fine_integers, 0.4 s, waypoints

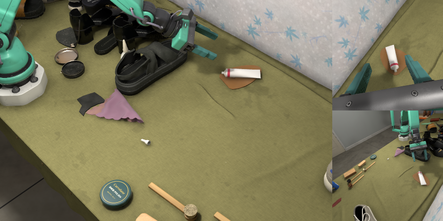R 419 444 127, 56 60 -57, 66 -74 -13, 70. Camera 1246 -366 1065, -56 42 -72, 67 74 -9
41948,44427,12737,-23248,-7962,-11360,6956

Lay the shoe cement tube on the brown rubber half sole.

41572,44015,13356,-23235,-8002,-11393,6956
